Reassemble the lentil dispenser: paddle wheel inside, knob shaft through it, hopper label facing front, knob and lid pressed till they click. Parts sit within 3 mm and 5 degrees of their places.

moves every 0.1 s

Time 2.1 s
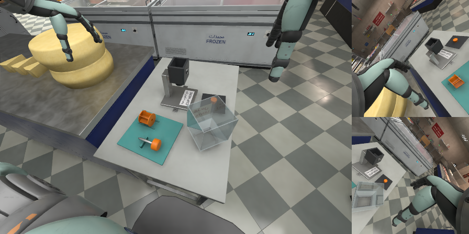C553 R536530299500600500538500592081t513490603i518589604m503590605e593490242 L438538338500600500462500408081t513510603i518411604m503410605e377535282 E523543

R501499498 L501498498
L500499498
L500500499499500500500
L500503501497499499500e501504504
R500498499 L500506503495499498500e502507507
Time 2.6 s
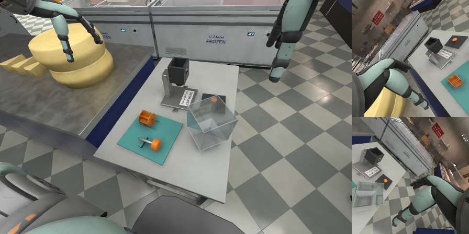C553 R536530299500600500538500592081t513490603i518589604m503590605e593490242 L438539338501600498462498407081t513510603i518411604m503410605e378536283 E523543

L501509504493499497500e503508509
L503511505491499497500e505508512
R501499498 L506513506490499497500e507509515
L510515506489500497500e510511519
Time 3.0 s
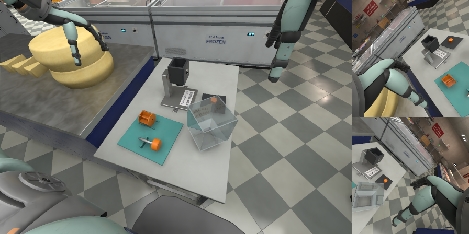C553 R536530299500600500538500592081t513490603i518589604m503590605e593490242 L439545341505599484463487408081t513510603i518411604m503410605e380540288 E523543

L514515506488502498500e513509522
L519514506488503500500e516506525
L522512506488503502500e520503527
L525510505489504503500
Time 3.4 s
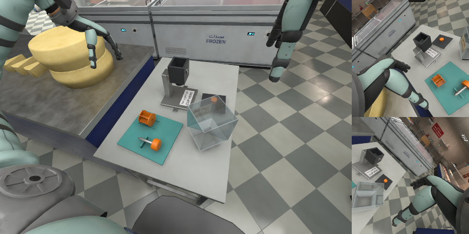C553 R536530299500600500538500592081t513490603i518589604m503590605e593490242 L446552343504594466460470413081t513510603i518411604m503410605e386542298 E523543

L527507504490505505500
L526504502491505507500e525490524
L525500501493504508500e525486521
L522497500496504508500e524485518
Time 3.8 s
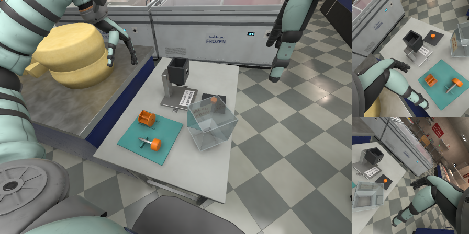C553 R536530299500600500538500592081t513490603i518589604m503590605e593490242 L457554344492588452458454422081t513510603i518411604m503410605e397538308 E523543

L518496500497503508500e521484514
L514494499498502508500e519483511
L511494499499502508500e516486509
Re500500500 L508494499500501506500e513488506
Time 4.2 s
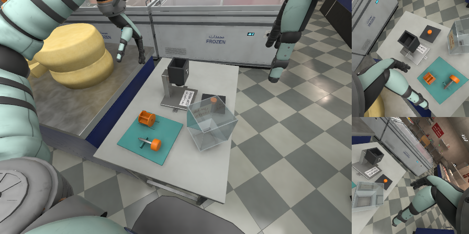C553 R536530299500600500538500592081t513490603i518589604m503590605e593490242 L463553345479584450461446425081t513510603i518411604m503410605e405531313 E523543

L505495499500500504500e510492504
L503496499e506497503
L501497499501500501500e502500501
Le502499501
